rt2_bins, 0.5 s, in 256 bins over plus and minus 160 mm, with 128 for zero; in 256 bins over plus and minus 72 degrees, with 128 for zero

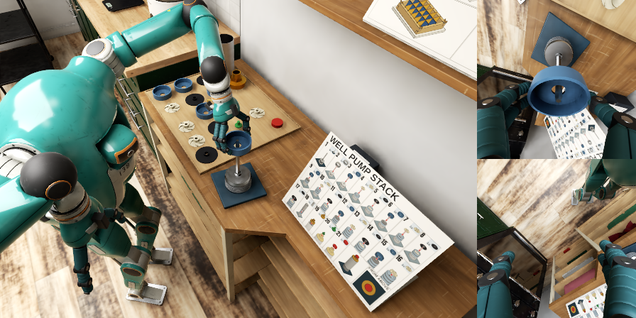R 254 -360 1135, 0 -1 -100, 0 100 -1, 126, tips 0 -75 146, 12 74 147, -12 74 147. L 478 67 1032, 27 -20 -94, 58 81 0, 81, tips 0 53 146, 12 -45 146, -12 -45 146. Base. Camera 558 -613 1730, -7 66 -75, 99 10 -1

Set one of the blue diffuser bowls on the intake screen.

0 128 128 128 128 128 128 0 128 128 128 128 128 128 128 128 128 128 128 51 128 128 128 122 128 128 128 128 128 128 128 128 128 128 128 128
